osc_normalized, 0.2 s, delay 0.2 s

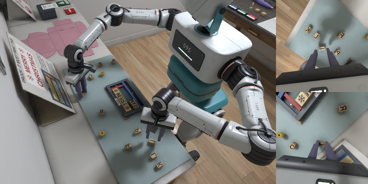R 595 -193 836, 0 0 -100, 78 63 0, 27. L 396 198 865, 0 0 -100, 76 -65 0, 40. Base. Camera 692 503 1626, -35 -56 -75, -88 47 7

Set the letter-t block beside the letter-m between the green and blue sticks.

[0.000, 0.000, 0.083, 0.000, 0.000, 0.000, 0.64, 0.000, 0.000, 0.000, 0.000, 0.000, 0.000, 0.36, 0.000, 0.000, 0.000]
